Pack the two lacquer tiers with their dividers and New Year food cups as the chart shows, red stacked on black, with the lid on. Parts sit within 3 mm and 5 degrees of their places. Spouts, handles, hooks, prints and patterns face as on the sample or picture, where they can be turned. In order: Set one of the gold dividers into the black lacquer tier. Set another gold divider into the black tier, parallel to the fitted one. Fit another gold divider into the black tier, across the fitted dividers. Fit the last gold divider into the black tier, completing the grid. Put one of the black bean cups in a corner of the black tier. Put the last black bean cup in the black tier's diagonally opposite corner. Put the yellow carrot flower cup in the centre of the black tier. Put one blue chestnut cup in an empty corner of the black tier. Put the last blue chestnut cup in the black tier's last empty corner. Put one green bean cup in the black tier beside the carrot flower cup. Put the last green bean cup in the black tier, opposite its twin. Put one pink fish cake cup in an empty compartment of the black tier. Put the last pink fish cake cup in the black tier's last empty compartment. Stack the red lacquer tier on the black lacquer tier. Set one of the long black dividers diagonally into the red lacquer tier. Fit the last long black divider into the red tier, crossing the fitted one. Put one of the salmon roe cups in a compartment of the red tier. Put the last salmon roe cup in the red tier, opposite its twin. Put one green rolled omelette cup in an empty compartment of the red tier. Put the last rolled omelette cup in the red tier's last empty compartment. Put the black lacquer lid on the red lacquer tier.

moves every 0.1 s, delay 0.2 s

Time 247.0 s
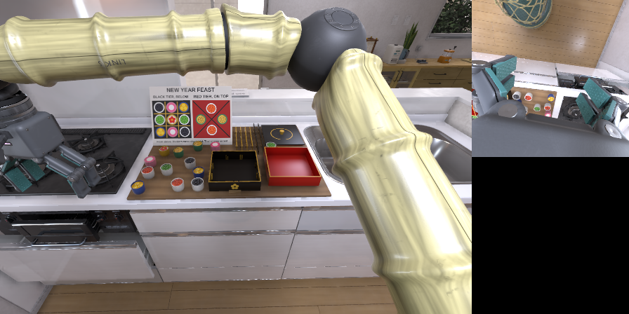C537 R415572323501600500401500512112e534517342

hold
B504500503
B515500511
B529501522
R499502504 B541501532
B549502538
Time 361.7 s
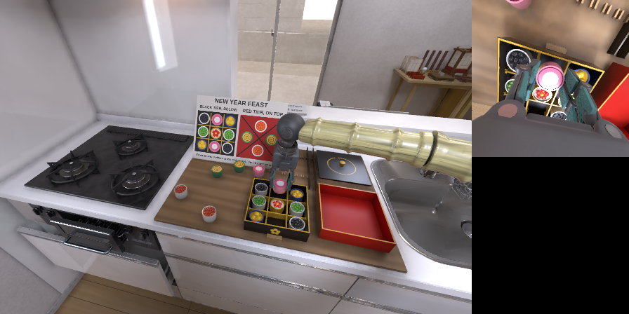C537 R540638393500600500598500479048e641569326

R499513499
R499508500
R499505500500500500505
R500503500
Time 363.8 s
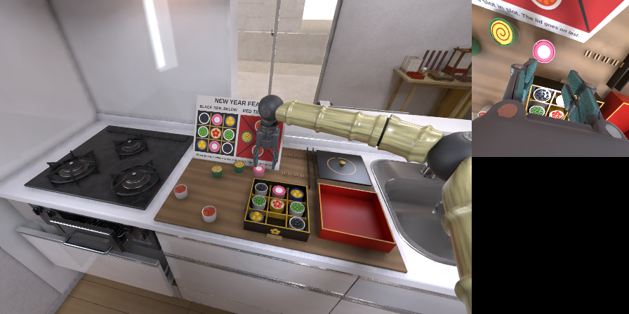C537 R527632419500600499598500479058e621568340

R497511507
R499507501
hold
R499500500
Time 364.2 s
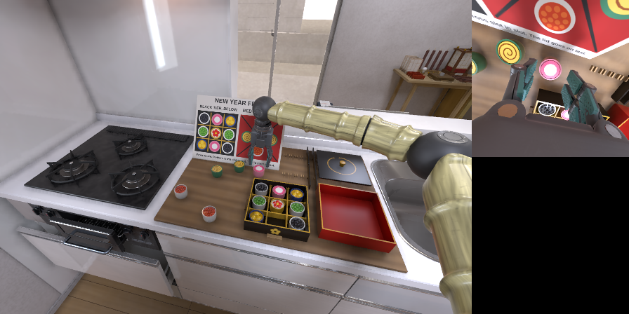C537 R524637426500600500598500479058e613571345

hold
R500501500
R500505500
R500510500
R500515500
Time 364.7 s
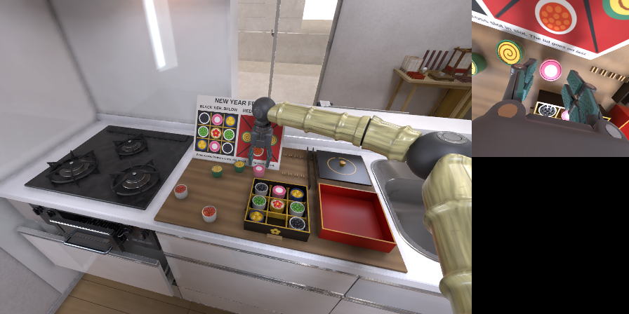C537 R523637426500600500598500479058e613571345

R500518500
R500517500
R500514500
R500507500
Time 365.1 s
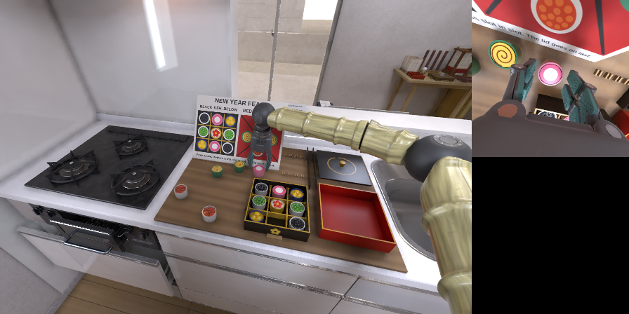C537 R524644426500600500598500479058e613574345

hold
hold
R500499500500501499489
hold
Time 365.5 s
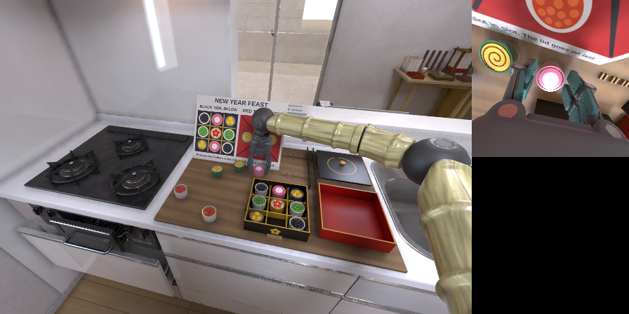C537 R524647426500600500598500479058e613575345

R499500500500500500500
hold
hold
hold
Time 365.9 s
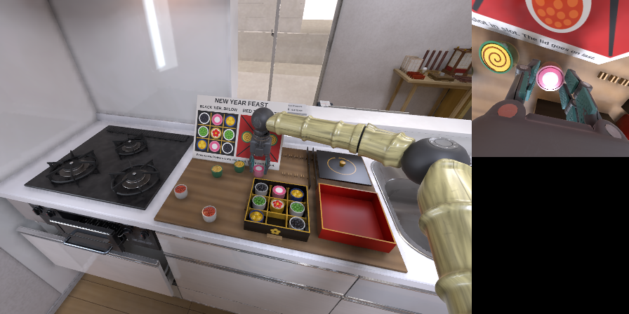C537 R524647426501600500598499479048e612575346

R500495500
R500488500
R500478499
R500471495e505490497
R502465486
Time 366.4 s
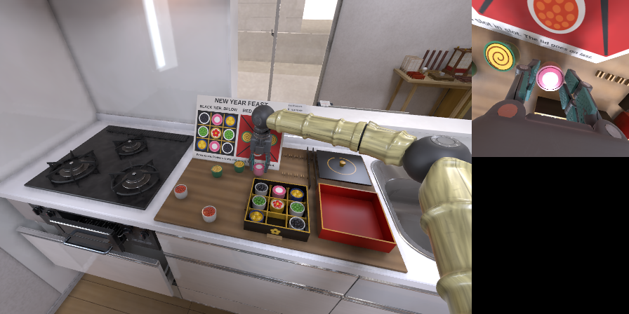C537 R524642426501600500598499479048e613572345

R503463475
R505468465
R505476457
R506485453
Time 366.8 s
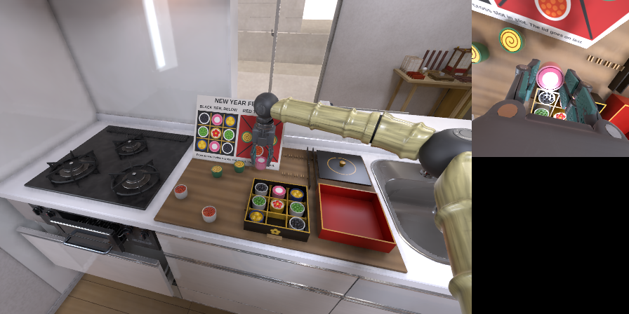C537 R525628416501600501598499479048e620565341

R507491451e528497481
R507496450
R506499450
R506501450
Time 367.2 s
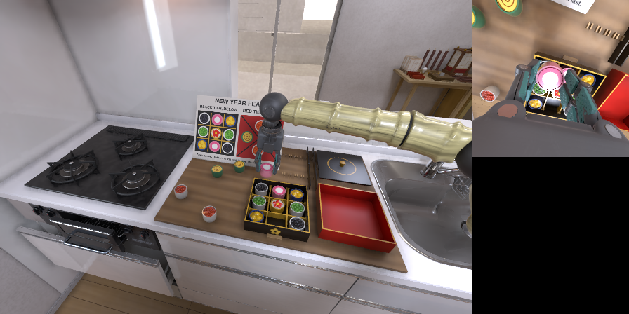C537 R528623395501600501598500479048e632562333

R506503449e522502482
R507505450e522505482
R506509452
R505513460
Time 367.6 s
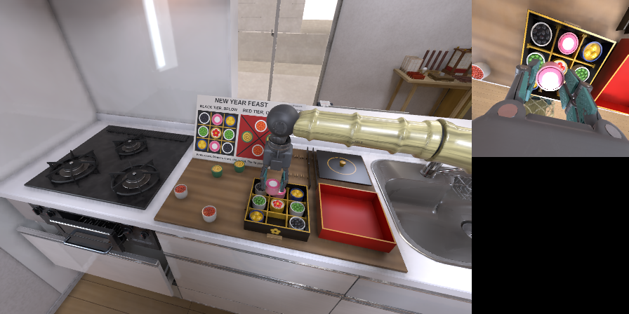C537 R531624373501600501598500479048e642562325

R503516469
R502515482
R501512493
R499507498
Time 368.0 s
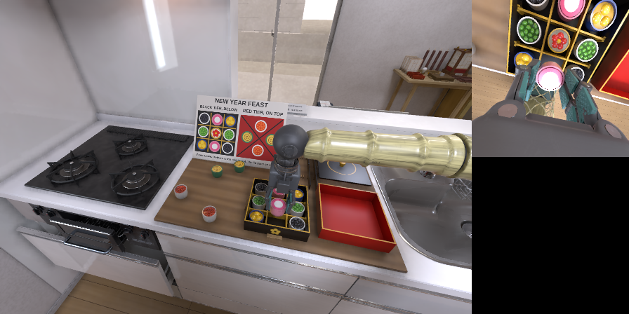C537 R533629360501600501598500479048e646564321

hold
hold
hold
R500504500
R500509500e501507500
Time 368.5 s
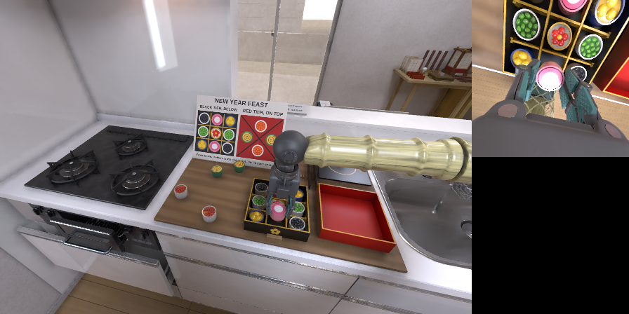C537 R533632359501600500598499479048e647565320

R500513500e502511500
R500516500
R500518500
R500519500
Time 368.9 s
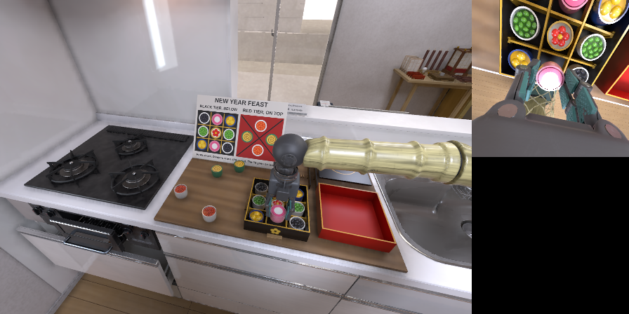C537 R533636359501600500598500479048e647569321

R500516500
R499512500
R499509500
R500506499500500500505
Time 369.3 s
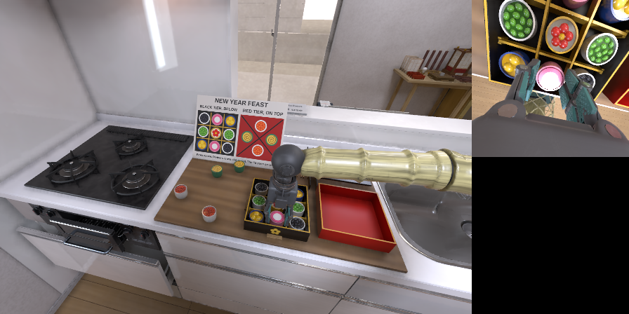C537 R533643359501600500598499479048e647571321

R500503499
hold
hold
hold
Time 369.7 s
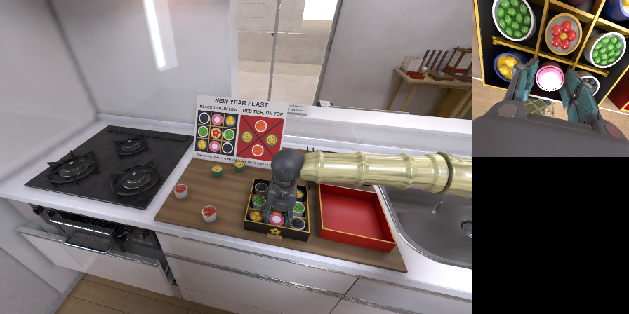C537 R533646359501600500598499479054e647573321

hold
R500494500
R500487500
R500478500e501491498
R503471501500500500471e505490495
R515465506
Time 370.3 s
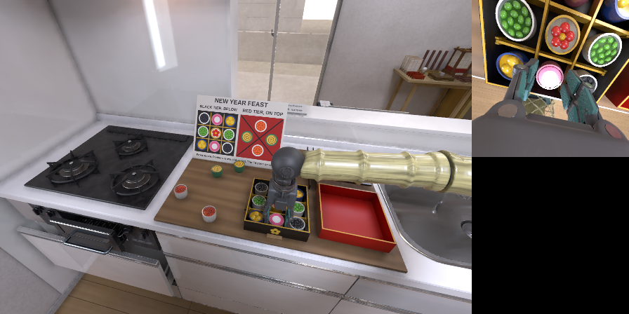C537 R533644359501600500598500479054e647571321

R529465510500501500500
R540475513
R548485516e525497469
R552495518e524505469
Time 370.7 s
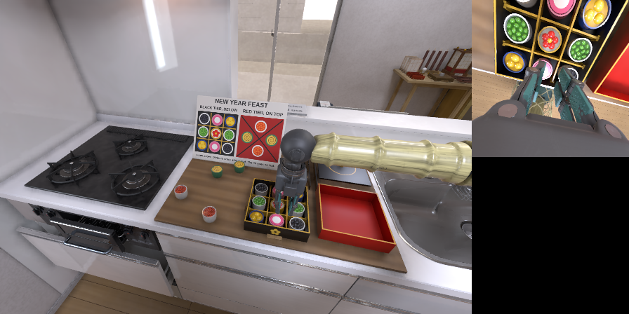C537 R540630362500600500598500478024e652565316

R551501517500501500500e522506470
R546507515e518505474
R538511512e514507480
R524512509
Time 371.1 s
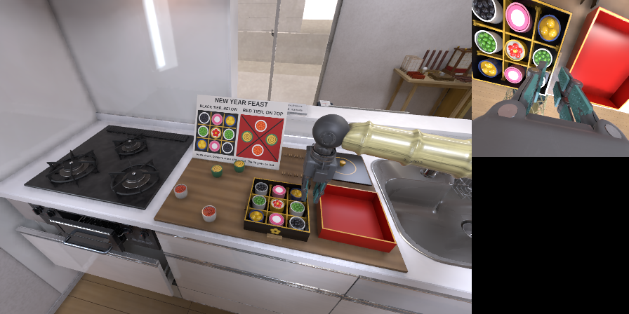C537 R564626370500600500597500477025e664566299

R510511504
R502508501
hold
hold
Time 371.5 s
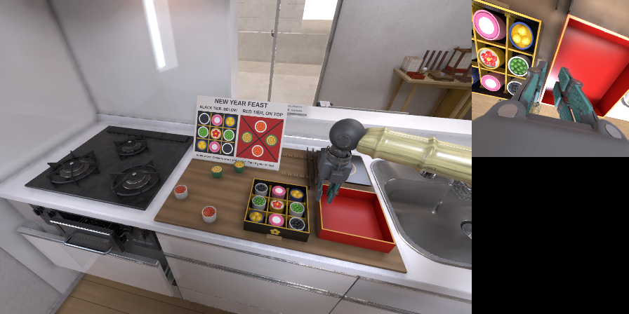C537 R573632373500600500597500477025e666569296

hold
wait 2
R498499500
hold
hold
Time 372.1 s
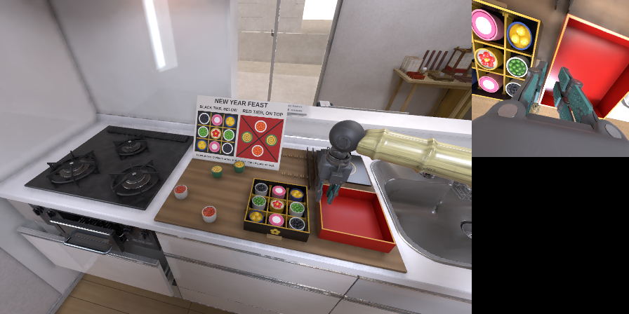C537 R573632373500600500597500477025e666569296

R500500500
hold
R500502500
R499507500
R499513499
R500518499
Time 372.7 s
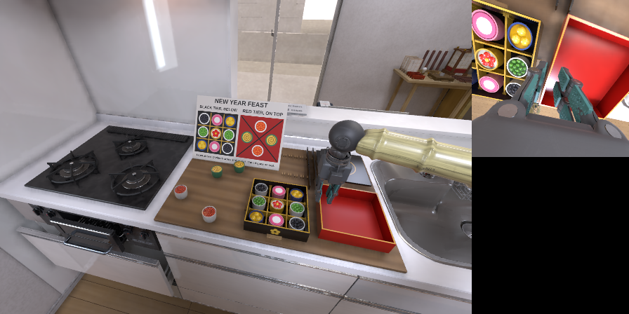C537 R573633373500600500597500477025e666569296

R500521499
R499521500500501500500
R499520500e500511501
R500519500
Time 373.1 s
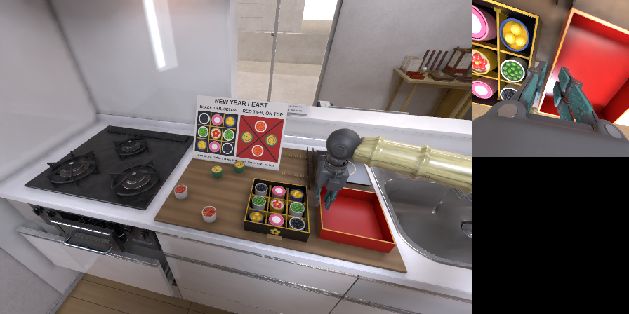C537 R573640373500600500597500477025e666571297

R500516500
R500510500
R499505499
hold
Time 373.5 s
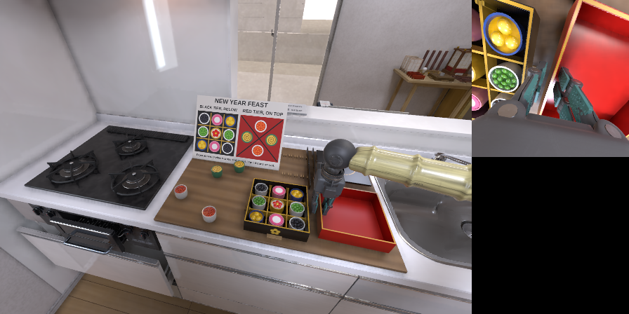C537 R573648373500600500597500476025e666575297

hold
R500500500500500500476
hold
hold
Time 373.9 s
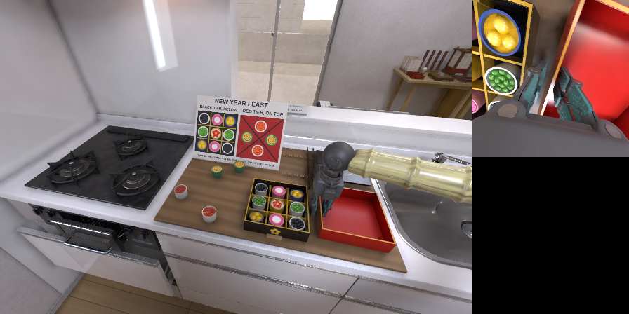C537 R573649373500600500597500476025e666575297

hold
hold
hold
R499494500
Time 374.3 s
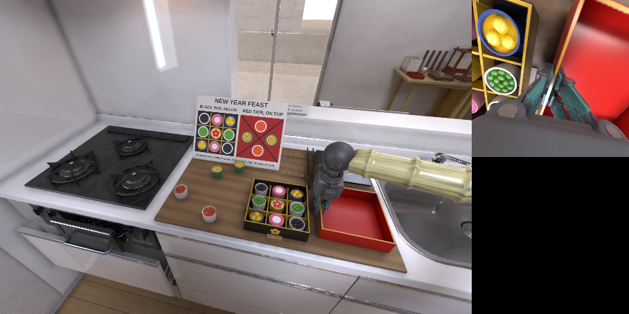C537 R573649373500600500597500476005e666575297

R499486500
R498475500
R494465501
R485458502e492486511
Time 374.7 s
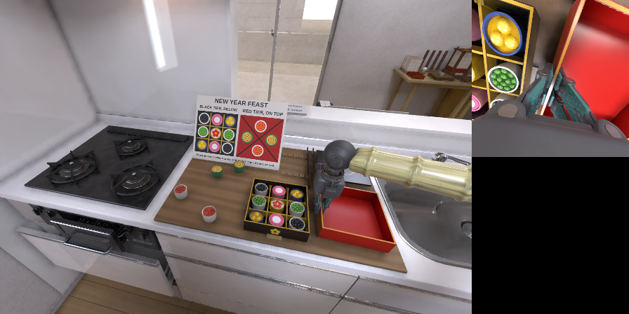C537 R573646373499600500597501476005e666573297

R474456504
R463464505500499499500
R454473507
R449484507500499499500e469491538
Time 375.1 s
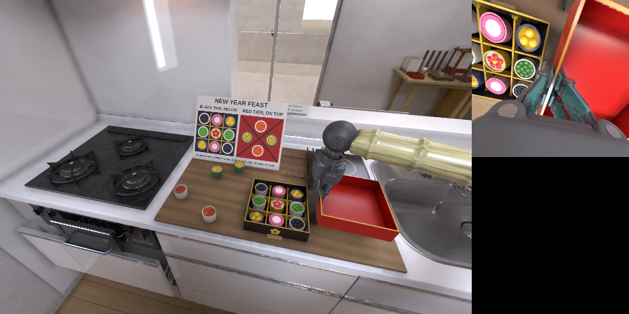C537 R565628374499600501597501476005e661566304

R447491508
R446496508500499499500
R446499508
R446503507500499500500e461500535
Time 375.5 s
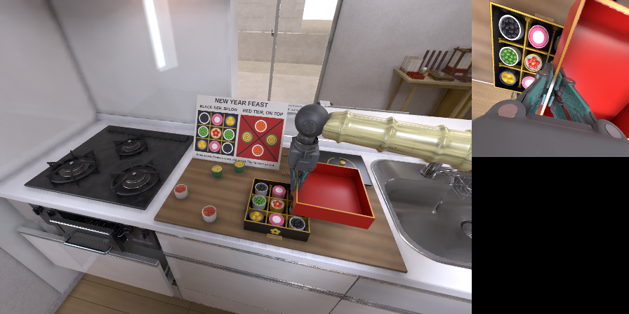C537 R543622377500600500597500477005e646561321

R448506507500499500500e460503533
R454511506e464504528
R463514505e470506522
R478514503
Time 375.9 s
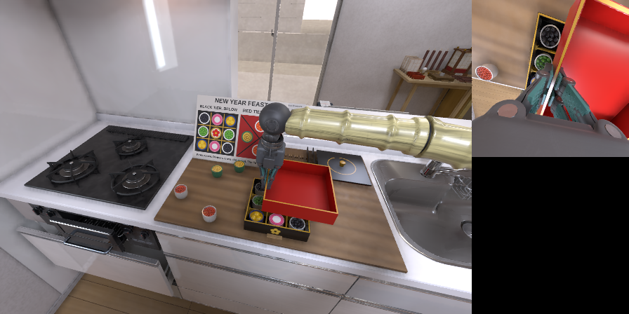C537 R520624380501600500598500479005e629562335

R492512501
R499507499
hold
R500499500500499499500
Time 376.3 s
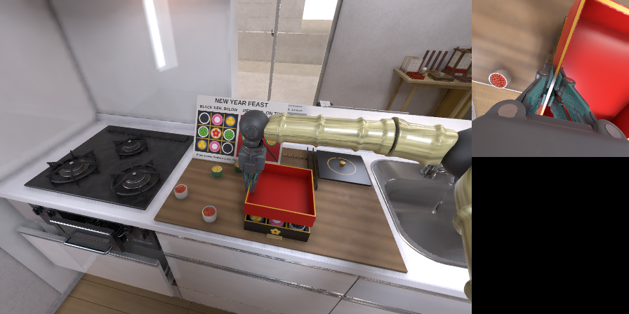C537 R511630382500600500598500479005e624565338

hold
hold
hold
hold
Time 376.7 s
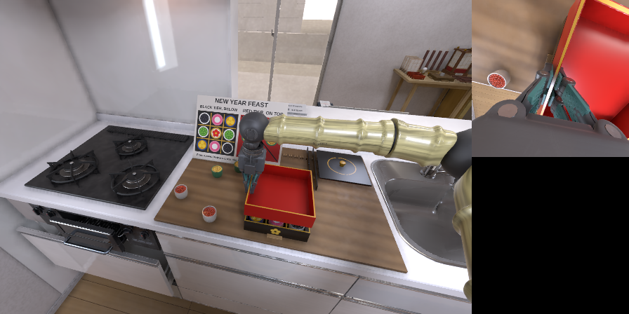C537 R512630382500600501598500479005e624565338

R500499499
R501499499
hold
R500499500
hold
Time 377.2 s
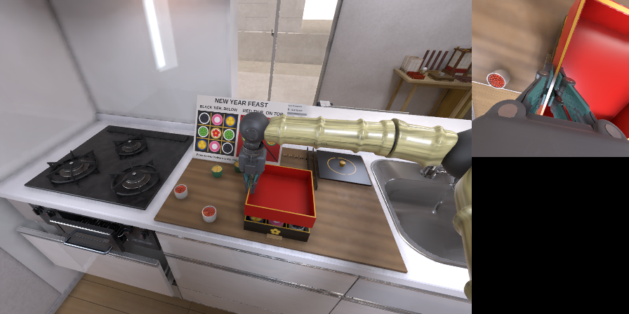C537 R512630381500600501598500479005e624565338

hold
R500503500500500498500
R500508500
R499511500499501498500
R499511500499501498500
R500509499
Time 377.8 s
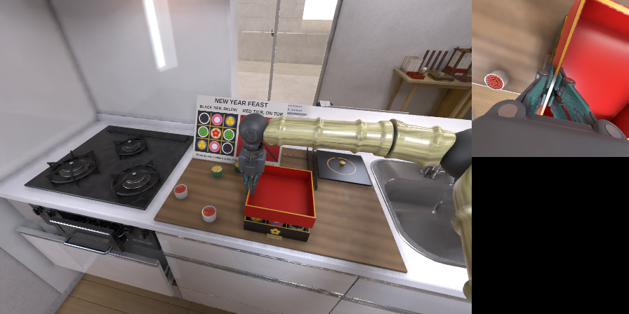C537 R512632382501600501598499479005e624565338

R500507499
R500506500
R500505500
R500503500
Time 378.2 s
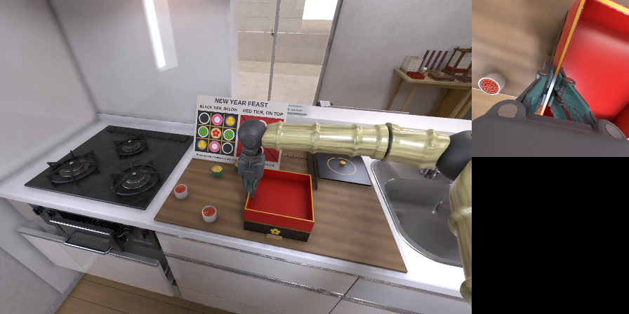C537 R512637381502600500598498479005e623567339

hold
hold
R500501500500500500514
hold
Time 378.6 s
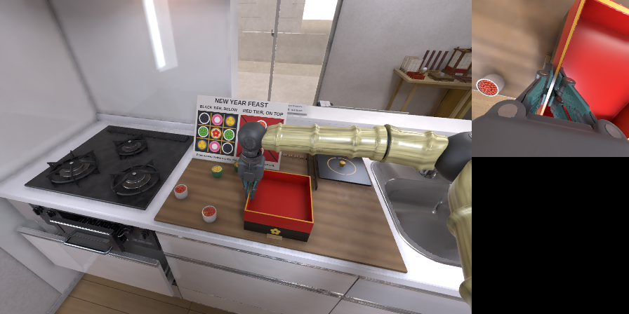C537 R512638382502600500598498479005e623567339

hold
hold
hold
hold
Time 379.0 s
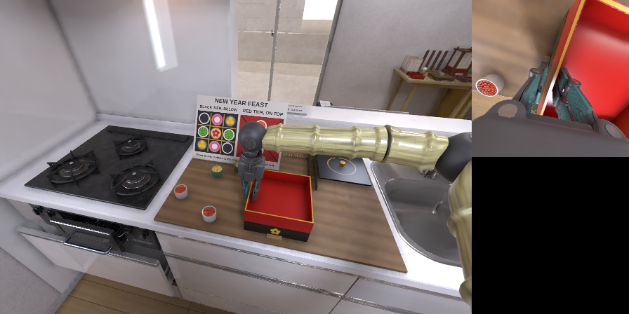C537 R512638382502600500598498479020e623568339

R500495500
R500488501
R500480500e500493499
R500476500e502492498
R503474503
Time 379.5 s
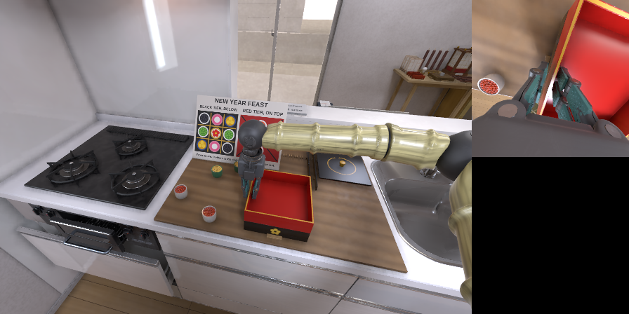C537 R512635382502600500598498479020e623565339

R508474509500500500494
R519479519
R530483529
R537489534e515501490
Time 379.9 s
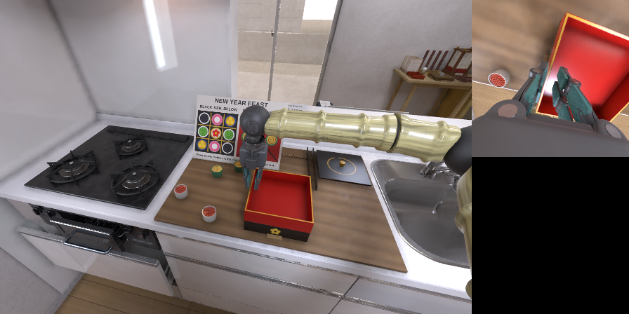C537 R514625383502600500598498479020e624561338

R538493535
R537496536501500500500
R537496536
R538498536
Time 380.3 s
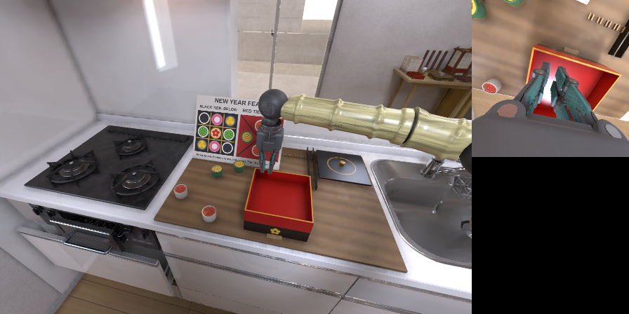C537 R531619399501600499598498479014e631560333

R538499536e505505497
R538500536
R538501536
R537502536501500500500
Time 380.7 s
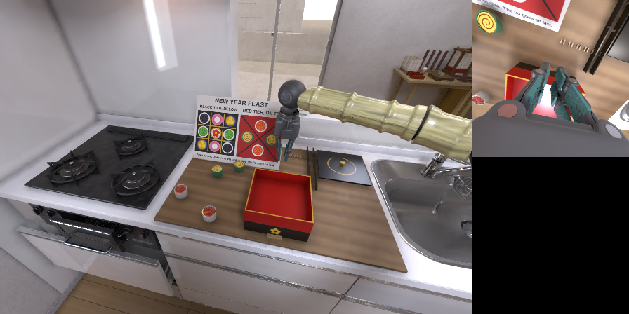C537 R547618416501600499598499479014e633562332

R537503536
R537506536
R537509537
R536513535e491512508
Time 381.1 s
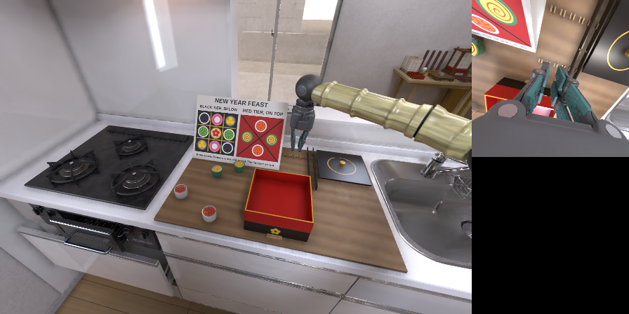C537 R564619432501600499598499479014e632563333

R534517533
R527523526
R519526519
R509522510
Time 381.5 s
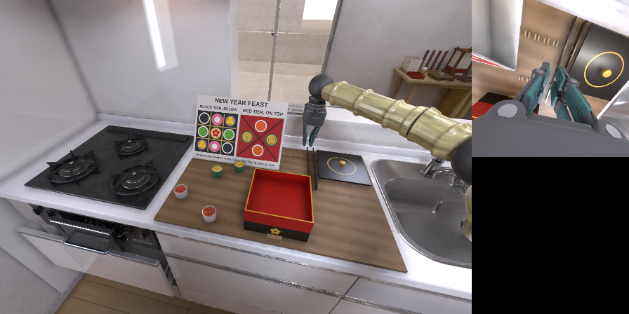C537 R578624445500600499598499479014e629567336

R502515504
R500508501501500500500
hold
hold
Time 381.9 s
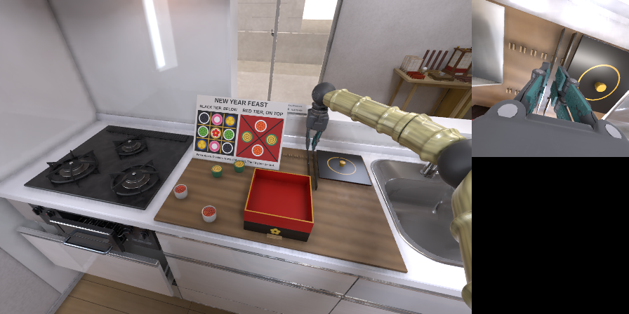C537 R583633450501600500598499479014e626571338

hold
hold
R499501496
R499503490
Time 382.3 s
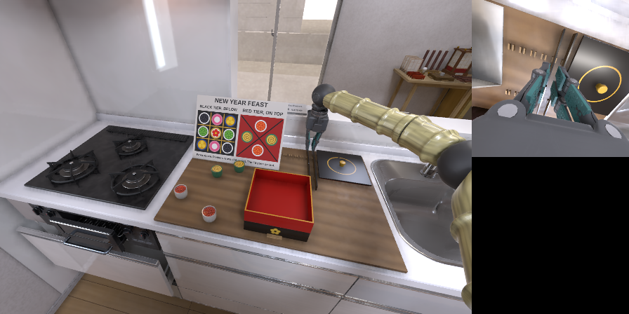C537 R584634451500600500598500479014e626571337

R498506482
R497509475
R497512474
R496514478
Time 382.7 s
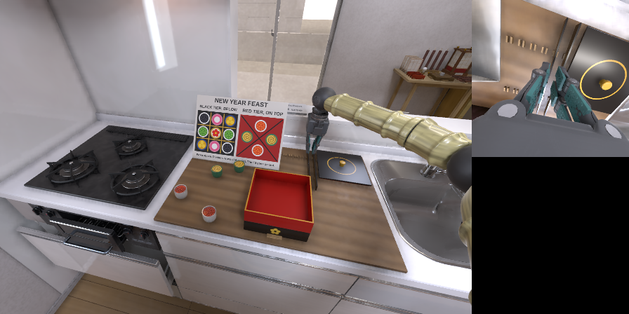C537 R583636445501600501598499479014e630572335

R497517487
R499518496
R499518499
R499516500
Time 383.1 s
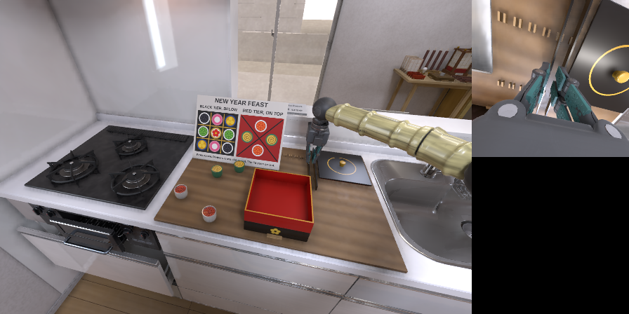C537 R582643437501600501598500479014e637574330

R499511500
R499507500
hold
hold
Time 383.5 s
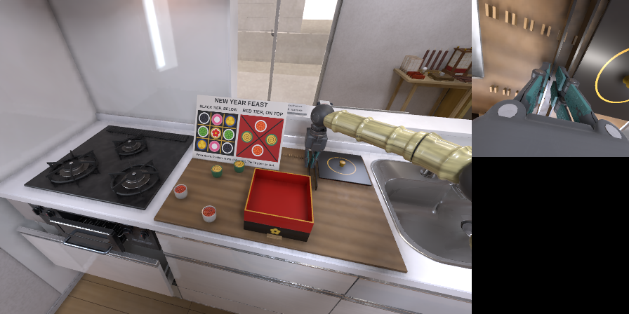C537 R582649437500600500598500479014e636577330

R500499500500500500486
hold
hold
hold
